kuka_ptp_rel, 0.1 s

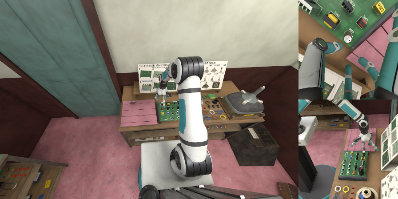R joints -2 43 97 0 40 -76, 621 18 135, 0 0 -100, 22 98 0, 52, tips 0 -34 146, 112 -36 129, 20 28 147, -20 27 146, -110 -36 132. Torso joints 671. Base. Camera 17 181 909, 61 -5 -79, -8 -100 0

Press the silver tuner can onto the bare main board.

PTP_REL {A1 -2.29, A2 0.57, A3 -1.14, A4 0.02, A5 0.63, A6 -5.67}
GRIP(52.6)
